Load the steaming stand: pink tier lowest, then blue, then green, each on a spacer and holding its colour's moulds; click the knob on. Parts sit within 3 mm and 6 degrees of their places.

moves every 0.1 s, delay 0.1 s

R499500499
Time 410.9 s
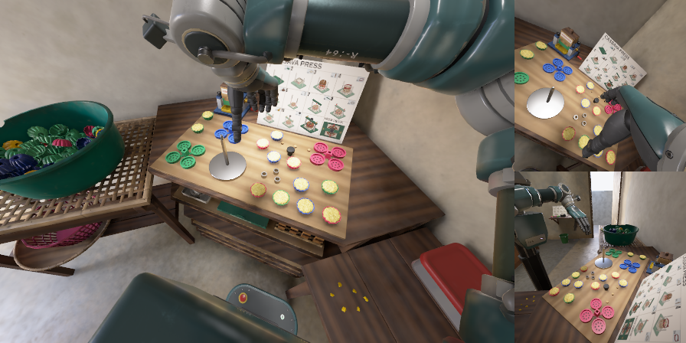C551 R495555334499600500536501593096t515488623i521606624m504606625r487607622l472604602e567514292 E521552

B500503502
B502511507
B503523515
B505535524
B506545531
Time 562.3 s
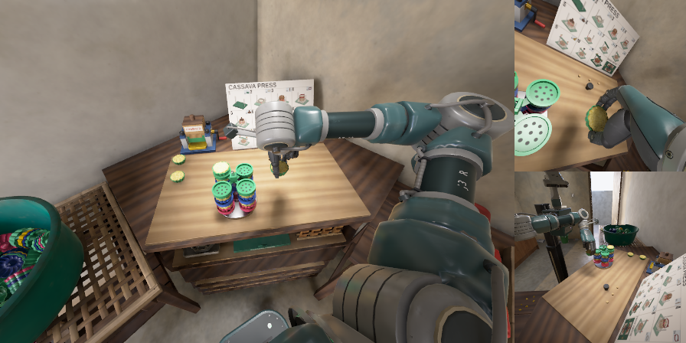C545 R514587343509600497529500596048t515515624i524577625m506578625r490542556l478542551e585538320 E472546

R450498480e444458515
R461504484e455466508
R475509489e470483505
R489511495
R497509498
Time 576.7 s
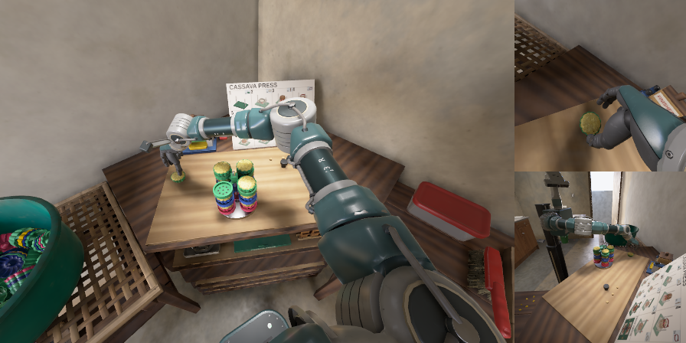C546 R420616369491599488426501567063t515508625i524585625m506586625r490540566l479539559e521549336 E472546

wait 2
R500500499
hold
R500501499
R500506498
R500513499
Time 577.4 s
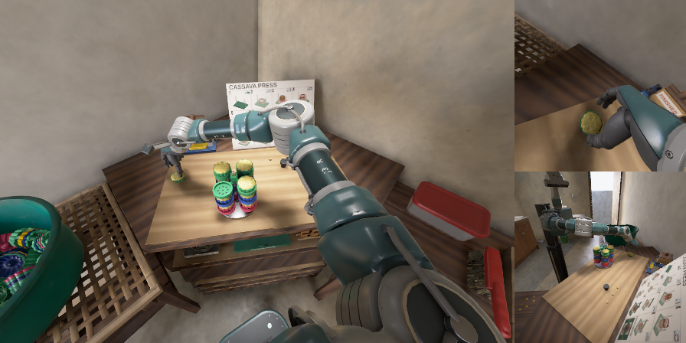C546 R419617370490599488426501567063t515508625i524585625m506586625r490540566l479539559e521550336 E472546

R500518499
R500519499t500502500i500499500m500499500
R500515499t500504500i500498500m500498500
R500510498t500501500i500499500m500499500
Rt500504500i500497500m500497500
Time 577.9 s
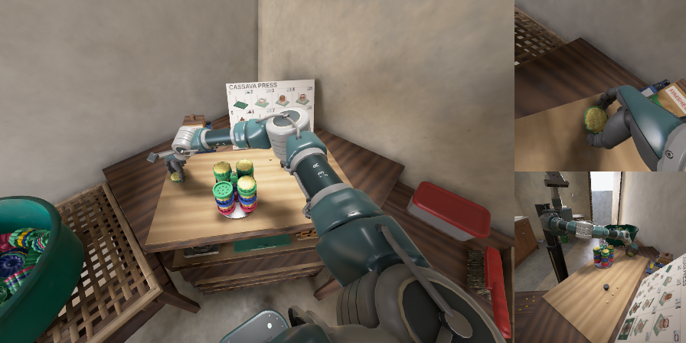C546 R419626370490599488426501567059t515510625i524584625m506585625r490540566l479539559e520555336 E472546

Rt500499500i499500500m501500500
Ri500501500m501500500
Rt500504500i500495500m500495500
Rt500504500i500495500
Rt500504500
Rt500504500i500495500m500495500
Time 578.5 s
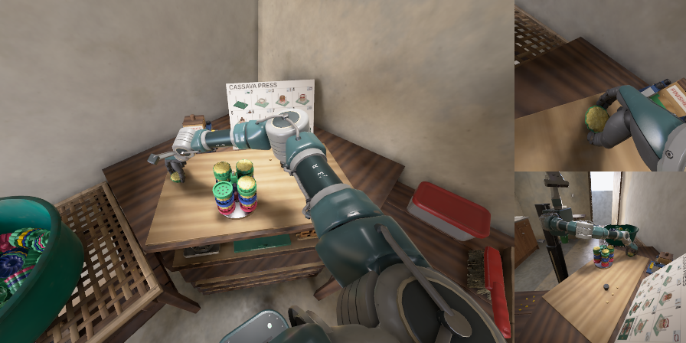C546 R419626370490599488426501567052t515513625i524580625m506580626r490540566l479539559e519555336 E472546

Rt500499500i500495500m500495500
Rt500501500i500499500m500499500
Rt500507499i500499500m500498499r500500499l500500499
Rt501515498i500497499m500497498r500500497l500500497
Rt501516498i499494499m500494498l501500497
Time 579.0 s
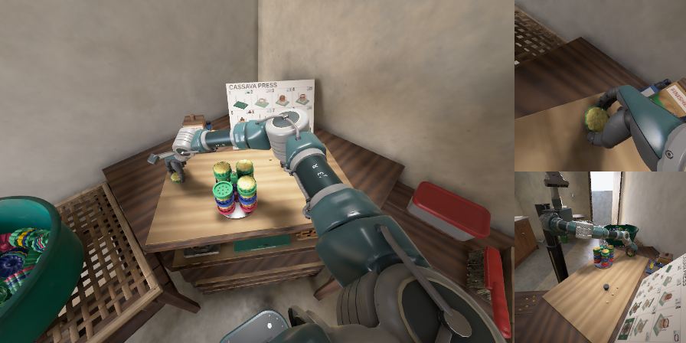C546 R419626370490599488426501567050t515512625i524578626m506577626r490540566l479539559e519555336 E472546

Rr500500497
R500496498t501515498i499491499m500491498r500500497l501501498
R501489497t501514498l501501498
R507478493r500500497l500500498
R517468487500499500500t501515498i499492499m500492499r500500497l500500498
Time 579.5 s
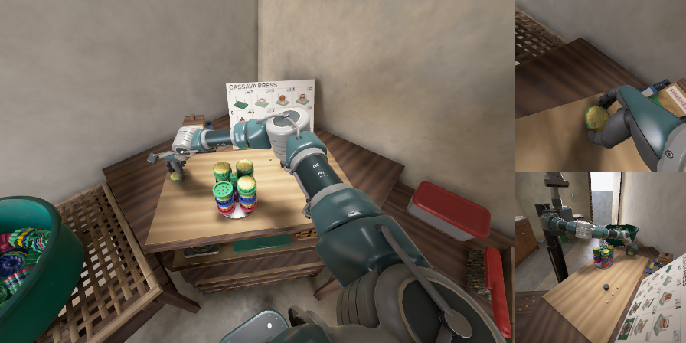C546 R420625369490599488426501567047t515515624i524577625m506577625r490540561l479540555e520554336 E472546

R526463480500498500500
R531462476500498500500r500501498l500501498
R533463474500498500500
R534465473500498500500
R535466473500498499500r499501499l500501499e541478494
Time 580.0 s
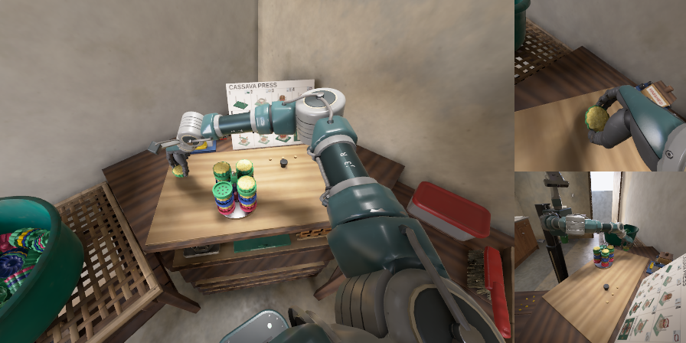C546 R432607361490599489424500565047t515515624i524577625m506577626r490541558l479541552e536543337 E472546

R536468472500498499500
R538469472499498499500
R539471472499498500500r500501499
R541474472499498500500
R542479470500498499500
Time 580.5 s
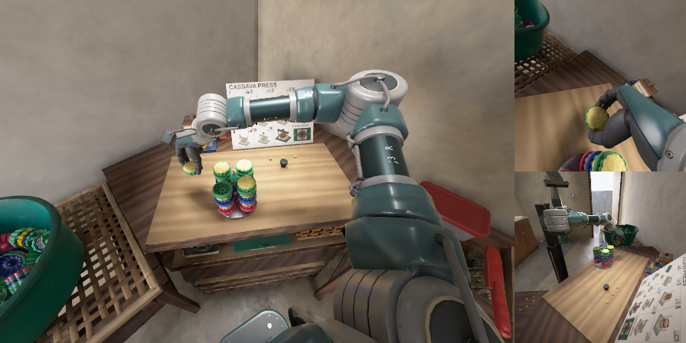C546 R450591348490599489422500563047t515515624i524577625m506577626r490542557l478542552e557535333 E472546

R542487470500498499500
R541495472499498499500e542504481
R534503477499498499500e536507483
R523509484e525508488
R512512490e515507493
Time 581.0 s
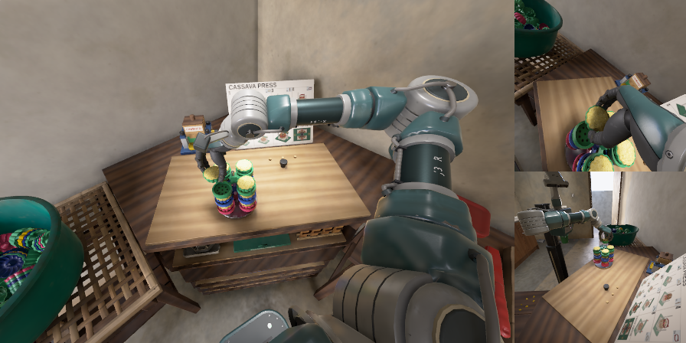C545 R470586335491599488421500561047t515515624i524577625m506577626r490542556l478542551e577535325 E472546

R504511496
R501507498
hold
R500500498
hold
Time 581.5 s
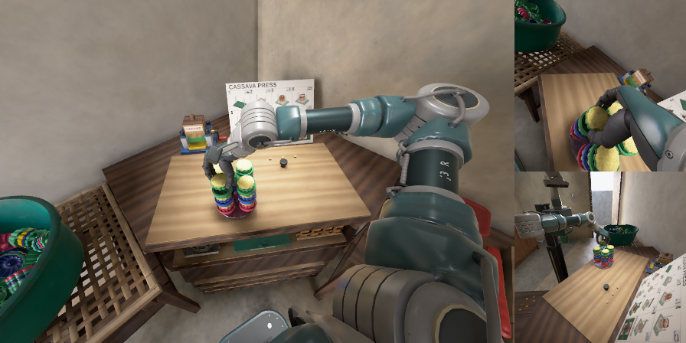C546 R474590333491599488420501560047t515515624i524577625m506577626r490542556l478542551e581537323 E472546

hold
R499503499
R499507499
R499511499
R499512498t501511499i500494500m500494499r500501499
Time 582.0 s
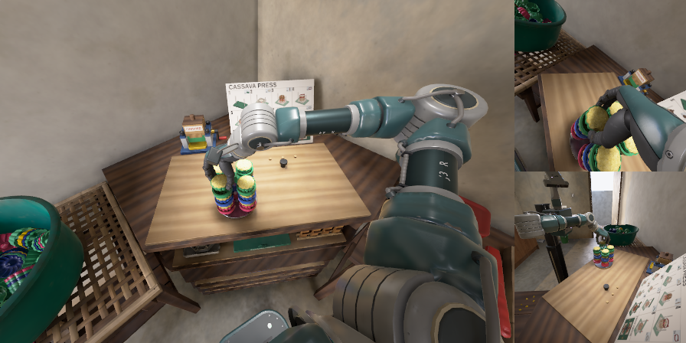C545 R474591333491599488420501560047t515515624i524577625m506577626r490542556l478542551e580538323 E472546

R499508498t500504500i500498500m500498500r500501500
R499504498t500499500i500501500m500501500r500499500
Rt500499500m500501500r500499500
Rt500498500i500502500m500502500
Rt500498500i500503500m500502500
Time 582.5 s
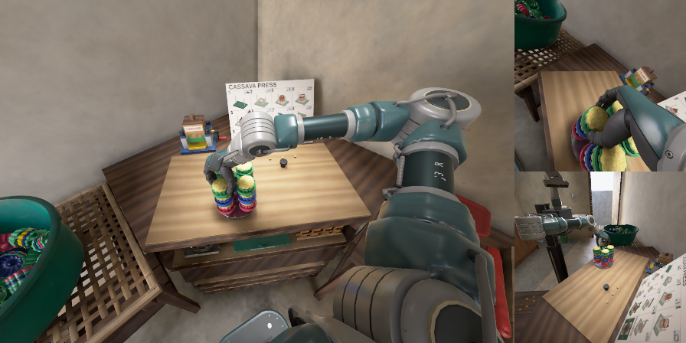C545 R473595332491599488420501560051t515513624i524579626m507578626r490542556l478542551e580539324 E472546

Rt500495500i500506500m500507500r500500502l500499501
Rt500496500r500499504l500498504
Rt500498500l500499503
Rr500499506l501498503
R500495499l501499504
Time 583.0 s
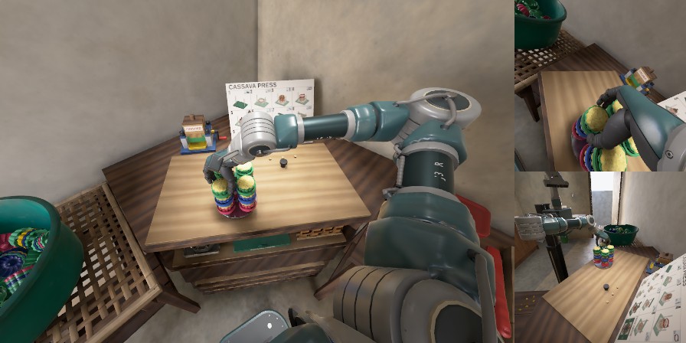C545 R473595333491599488420501560061t515508624i524585626m507585626r490541560l478540554e580539324 E472546

R500488499r500500504
R505481503501501500500t500505500i500495500m500495500r500500503l500500504
R513477509501503500500
R523478519501506499500t500505500m500494500
R532483529501509499500t500504500i500495500m500494500
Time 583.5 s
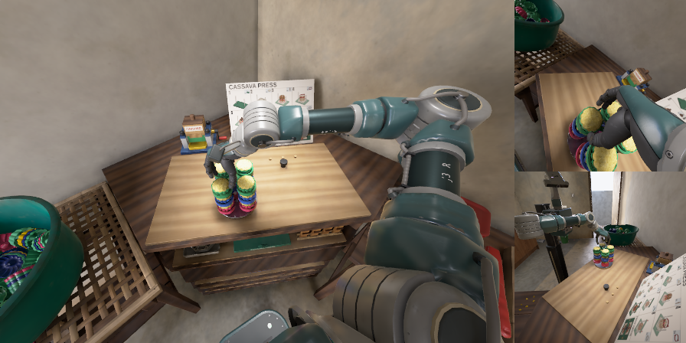C545 R476589334491599489421500562055t515512624i524581626m507582626r490540566l479539559e583538322 E472546

R536491536502511498500t500504500
R538500539502512498500t500502500i500498500m500498499e522508483
R536509540502512498500t500508499i499496499m500496498r500500498l500500498
R535514540502511498500t500501500i500499500m500499500r499500500l501500500
R535519538502511497500m500501500r500500501
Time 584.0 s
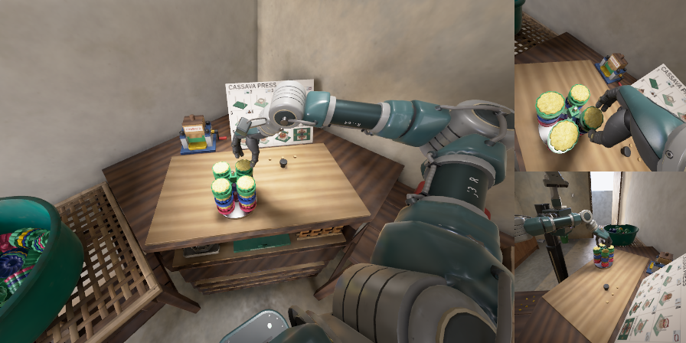C545 R493586353492599493434500575044t515517624i524576625m506576625r490540566l478539560e593542314 E472546

R536519537502512497500r500500501l500500501
R536521536502512497500m500501500
R536521536502512498500
R536522535502511498500
R537524534502511497500
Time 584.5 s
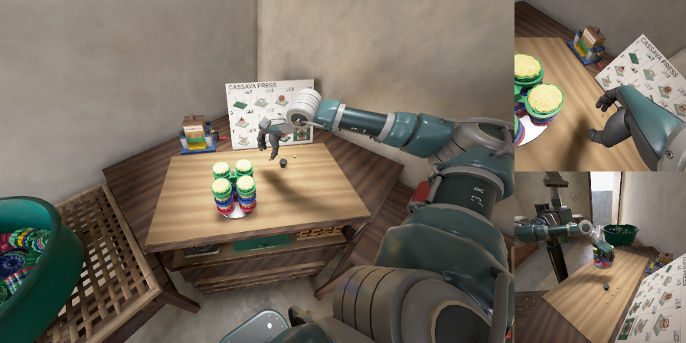C545 R511596372495600496450500587044t515517624i524576626m507576625r490540566l478539560e597547310 E472546

R535526532502511497500
R533527530502511497500e499500500
R526526523501509498500e498499502
R517523515501506499500e498502503
R508519506
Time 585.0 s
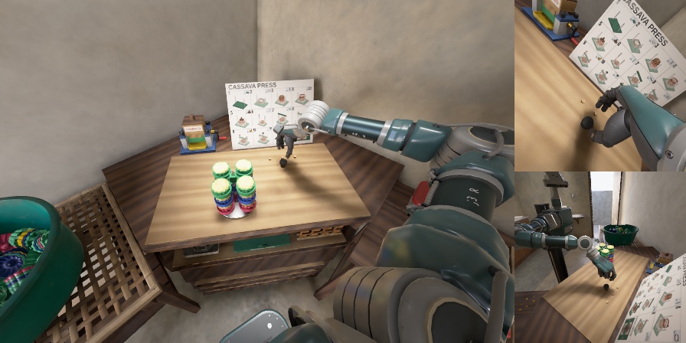C546 R528609388498600499467500594044t515517624i524576626m507576625r490540566l478539560e598548309 E472546

R503512502
R500506499
hold
R499500498
hold
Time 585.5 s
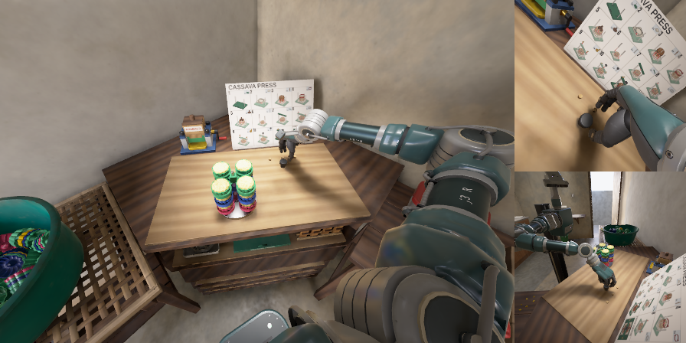C546 R531616391499600499469500595044t515517624i524576626m507576625r490540566l478539560e597549310 E472546

hold
R495504497500501500500
R491510495
R492516495
R496518497t500501500i500499500
R499515499t500506500i500497500m500498500l501500499
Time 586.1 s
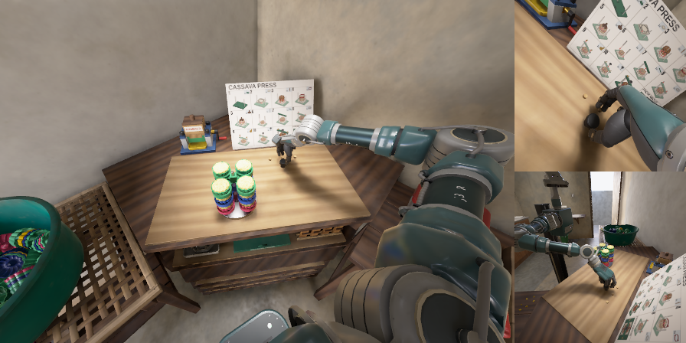C546 R528620390499600499470500595044t515517624i524576626m507576625r490540566l478539560e596550312 E472546

R500510499t500501500i500499500l501500500
R500504499m500499500
hold
Rt500499500
Rt500503500i500497500m500498500
Rt500505500i500494500m500495500
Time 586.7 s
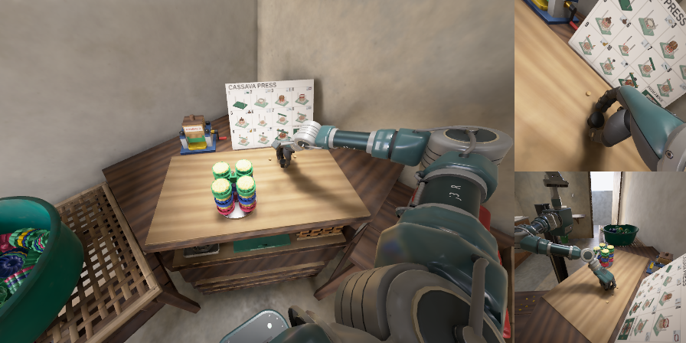C546 R528624390499600499469500595041t515519624i524575626m507575625r490540566l479539560e595551313 E472546

Rt500505500
Rt500505500i500494500m500495500
Rt500504500i500494500m500495500
Rt500504500i500494500m500495500
Rt500501500i500498500m499500500
